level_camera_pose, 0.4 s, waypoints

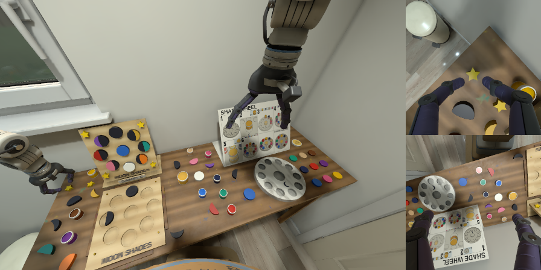R 145 229 283, 0 100 0, -100 0 1, 126, tips 0 -74 146, 0 74 147. L -612 573 282, -18 98 9, 44 0 90, 28, tips 0 23 146, 0 -22 146. Base. Camera 619, 0 69 73, 100 0 0
R536557321500600500400500501126t500500500i500500500 L347643320482598509544500590028t500500500i500500500 B500500500

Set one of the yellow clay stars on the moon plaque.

L347650320482598509544500590026t500498500i500502500
